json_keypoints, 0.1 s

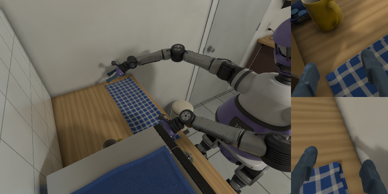R 629 -761 89, 76 -34 -56, -41 -91 0, 65. L 624 -180 85, 75 -30 -59, -38 -93 0, 65. Camera 864 162 744, -38 -63 -68, -87 50 2
{"right": {"points": [538.3, -721.1, 156.5, 646.4, -722.4, 89.3, 611.8, -800.5, 89.3]}, "left": {"points": [534.3, -143.7, 155.2, 608.6, -219.3, 84.8, 640.3, -141.0, 84.9]}}

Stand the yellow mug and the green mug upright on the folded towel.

{"right": {"points": [538.2, -721.3, 157.1, 646.5, -722.4, 89.9, 611.8, -800.6, 89.7]}, "left": {"points": [531.7, -145.7, 159.6, 605.9, -221.4, 89.2, 637.6, -143.1, 89.2]}}
